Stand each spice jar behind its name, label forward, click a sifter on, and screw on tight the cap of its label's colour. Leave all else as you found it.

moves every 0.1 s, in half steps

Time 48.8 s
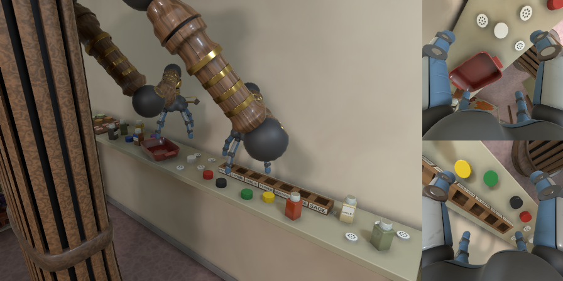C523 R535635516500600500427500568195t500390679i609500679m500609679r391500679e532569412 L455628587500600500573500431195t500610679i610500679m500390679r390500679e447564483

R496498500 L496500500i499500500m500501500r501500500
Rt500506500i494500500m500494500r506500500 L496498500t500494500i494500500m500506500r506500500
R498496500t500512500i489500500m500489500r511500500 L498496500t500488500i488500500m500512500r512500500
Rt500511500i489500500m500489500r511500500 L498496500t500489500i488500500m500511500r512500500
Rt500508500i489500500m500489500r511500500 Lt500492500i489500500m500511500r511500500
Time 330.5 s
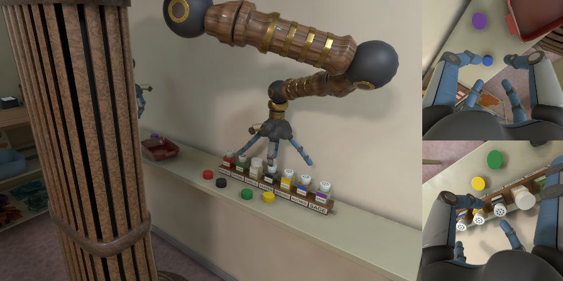C523 R563632511500600500535499594059t500461671i639500664m500540671r357500660e590525417 L388626643500600500577500436075t500547679i547500679m500453679r453500679e314562569

Rt500500499
Ri505500496r498500498
Rt500499500i504500496m500501500r499500499
Rt500490506i498500501m500510505r504500504
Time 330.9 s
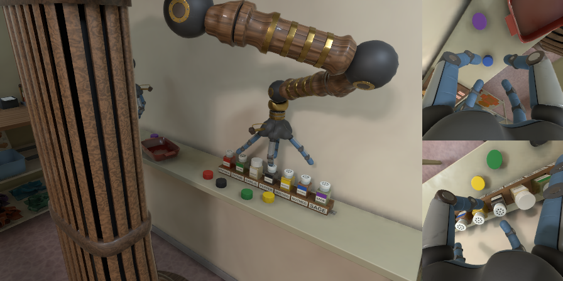C523 R563632512500600500535500594061t500460671i642500661m500540671r355500658e590525418 L388626643500600500577500436075t500547679i547500679m500453679r453500679e314562569

Rt500468512i487500509m500531511r516500512
Rt500448510i476500514m500547510r528500518
Rt500446502i475500512m500556502r530500516
Rt500465497m500541497
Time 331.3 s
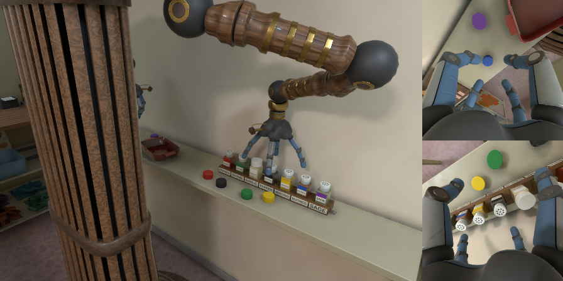C523 R563632512500600500535500594176t500401682i614500678m500596682r384500677e590525418 L388626643500600500577500436075t500547679i547500679m500453679r453500679e314562569

Rt500481496r510500504
hold
hold
Rt500501499
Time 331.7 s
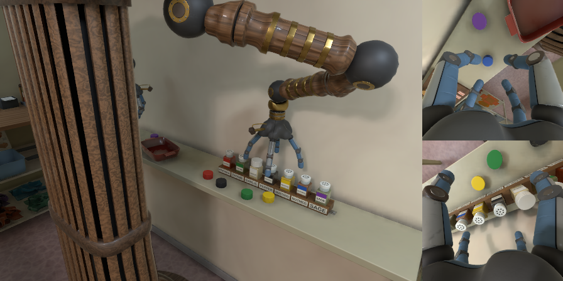C523 R563632512500600500535500594195t500389679i610500679m500610679r390500679e590525418 L388626643500600500577500436075t500547679i547500679m500453679r453500679e314562569

R499498496t500505500i497500500m500497500r503500500
R497498492500496500500t500510500i492500500m500492499r509500500
R496500485500490500500t500512500i488500500m500489499r512500500
R495500479502484500500t500510500i489500500m500490500r511500500
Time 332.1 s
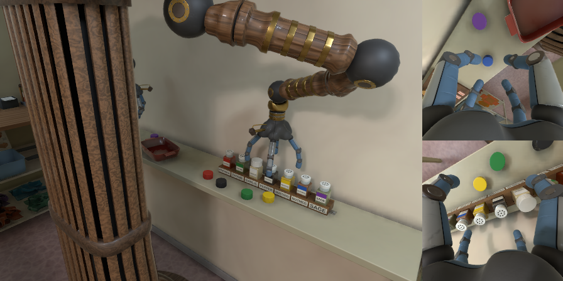C523 R562632510500600500529500596178t500401679i599500679m500599679r401500679e590524417 L388626643500600500577500436075t500547679i547500679m500453679r453500679e314562569

R493500473502482500500t500507500i489500500m500489500r511500500
R492502467500480500500t500505500i489500500m500488500r511500500
R490504465500478500500t500505500i489500500m500489500r511500500
R490504467500476500500t500506500i489500500m500489500r511500500
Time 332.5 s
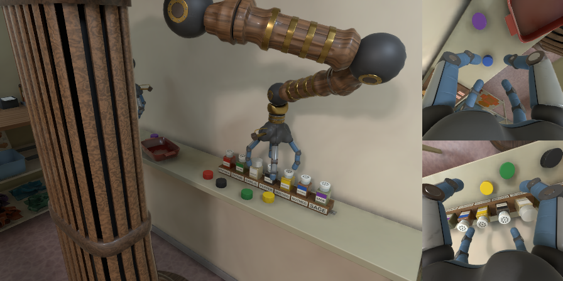C523 R560633503500600501513499599157t500409679i585500679m500586679r415500679e589521412 L388626643500600500577500436075t500547679i547500679m500453679r453500679e314562569

R490504467500476500500t500507500i489500500m500488500r511500500
R492504469500478500500t500508500i489500500m500488500r511500500
R492504471500480500500t500509500i489500500m500488500r512500500
R493502475498484500500t500509500i488500500m500488500r512500500e504480499
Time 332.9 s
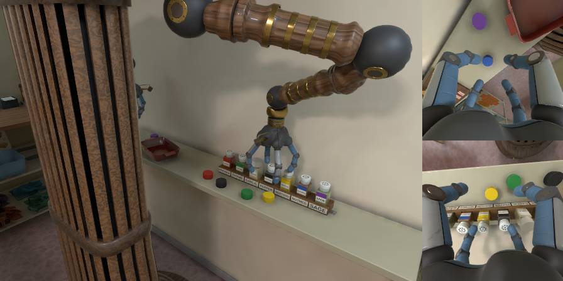C523 R558634496500600501496499600132t500420679i572500679m500571679r429500679e589517408 L388626643500600500577500436075t500547679i547500679m500453679r453500679e314562569

R494502481498488500500t500509500i488500500m500488500r512500500
Rt500509500i488500500m500488500r512500500
Rt500509500i488500500m500488500r512500500
Rt500511500i488500500m500488500r512500500
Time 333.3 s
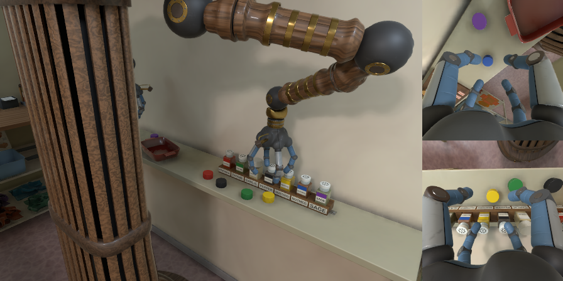C523 R558634495500600500492500600105t500432679i557500679m500556679r443500679e589515408 L388626643500600500577500436075t500547679i547500679m500453679r453500679e314563569

Rt500512500i488500500m500489500r511500500
Rt500512500i494500500m500494500r506500500
Rt500513500i496500500m500496500r504500500
Rt500502499i497500499m500497499r503500499
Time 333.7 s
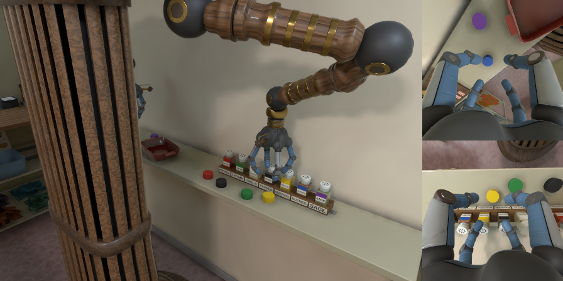C523 R558634495500600500493500600081t500448679i548500679m500548679r452500679e589515408 L388626643500600500577500436075t500547679i547500679m500453679r453500679e314563569

Rt500506498i489500497m500489497r511500497
R500500498500496500500t500504500i499500500m501500500r501500500
R500498498500472500500t500504501m500503501r498500501
R498498498500446500500t500500501i504500501m500504501r496500501
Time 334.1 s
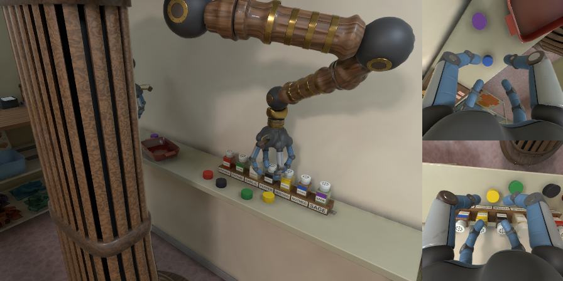C523 R558634495500600500477500597075t500451679i546500679m500546679r454500679e590513410 L388626643500600500577500436075t500547679i547500679m500453679r453500679e314563569

R498500498500432500500t500502500i502500500m500502500r498500500
R500500498500426500500m500501500
R500498498500426502500r499500500
R498498498500426502500e509472527
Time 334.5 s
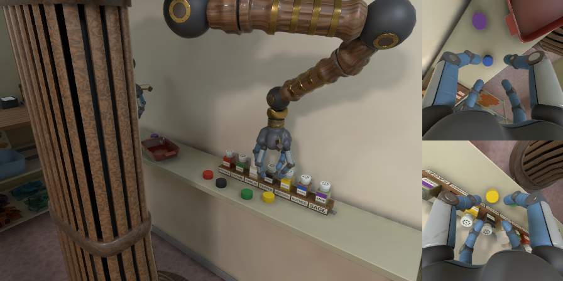C523 R558634495500600500428500570075t500453679i547500679m500547679r453500679e594503419 L388626643500600500577500436075t500547679i547500679m500453679r453500679e314563569

R498498498500426500500e503494510
R499502496502426500500e500502502
R500520498502426500500e498522498
R500540498500430500500e499538508
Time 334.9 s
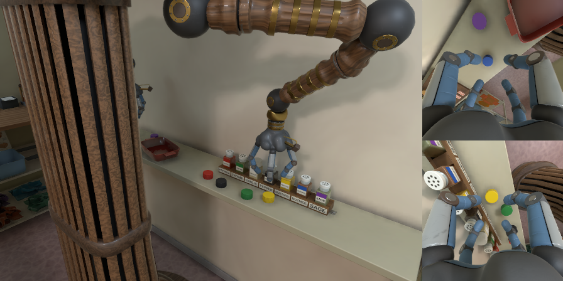C523 R558638495499600500402499519075t500453679i547500679m500547679r453500679e594503419 L388626643500600500577500436075t500547679i547500679m500453679r453500679e314563569

R500564498500444500500e494564501
R500576500500460500500e487584490
R498560498500478498500e486572486
R499532496500492498500e487548488
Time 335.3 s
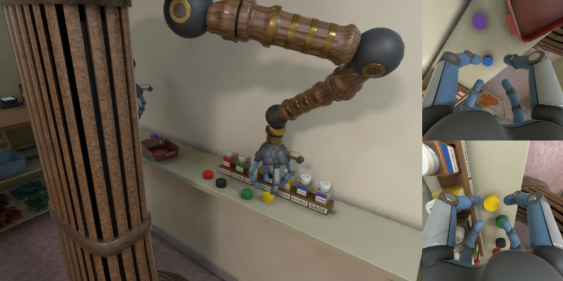C523 R558651495499600499400499493075t500453679i547500679m500547679r453500679e592518418 L388626643500600500577500436075t500547679i547500679m500453679r453500679e314563569

R499512496
hold
hold
hold
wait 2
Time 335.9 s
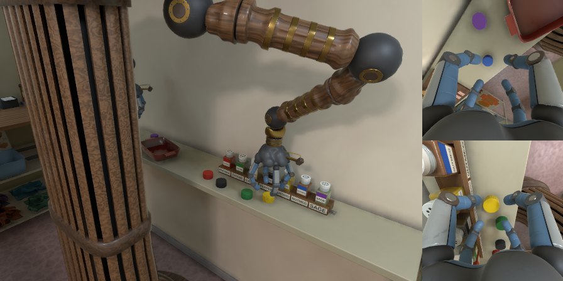C523 R558652495500600499400500493075t500453679i547500679m500547679r453500679e591521417 L388626643500600500577500436075t500547679i547500679m500453679r453500679e314563569

hold
R498504498
R498512500
R498522500
R498528500
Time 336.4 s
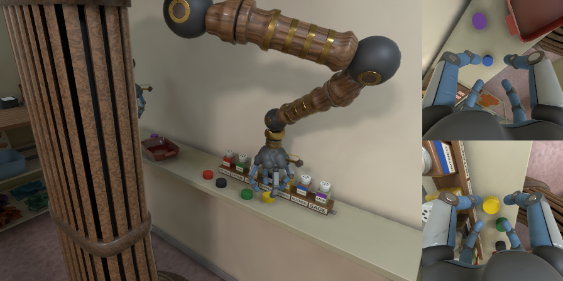C523 R558655495499600499400499493075t500453679i547500679m500547679r453500679e591523418 L388626643500600500577500436075t500547679i547500679m500453679r453500679e314563569

R498530500
R500530498
R500524498
R498514498
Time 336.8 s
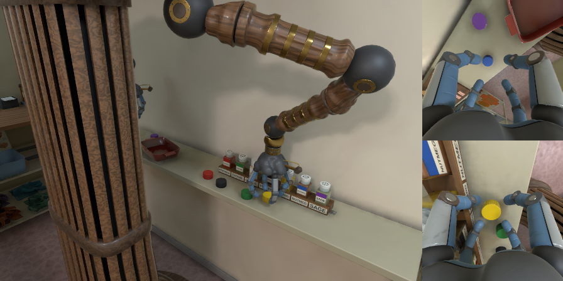C523 R558662495499600499400499493075t500453679i547500679m500547679r453500679e590528419 L388626643500600500577500436075t500547679i547500679m500453679r453500679e314563569

R498506498
R500502498
R500500498
hold
Rt500503500i498500500m500498500r502499500
Rt500505500i496500500m500496500r504500500
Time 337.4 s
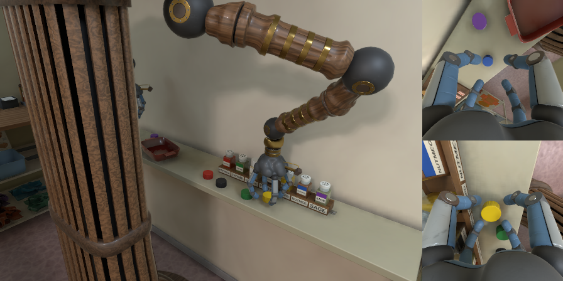C523 R558663495500600499400500493074t500454679i547500679m500547679r453500679e589529419 L388626643500600500577500436075t500547679i547500679m500453679r453500679e314563569

Rt500505500i496500500m500496500r504500500
Rt500505500i496500500m500496500r504500500
Rt500505500i496500500m500496500r504500500
Rt500505500i496500500m500496500r504500500
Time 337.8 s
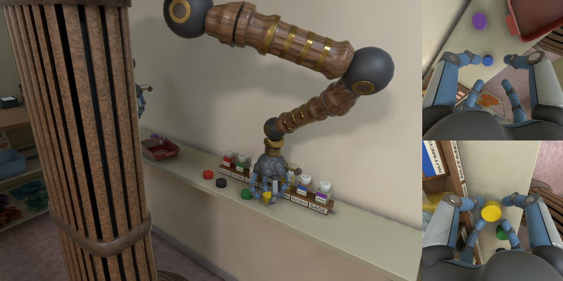C523 R558663495500600499400500493062t500461679i542500679m500542679r458500679e589529419 L388626643500600500577500436075t500547679i547500679m500453679r453500679e314563569

Rt500505500i496500500m500496500r504500500
Rt500505500i496500500m500496500r504500500
Rt500505500i496500500m500496500r504500500
Rt500505500i496500500m500496500r504500500
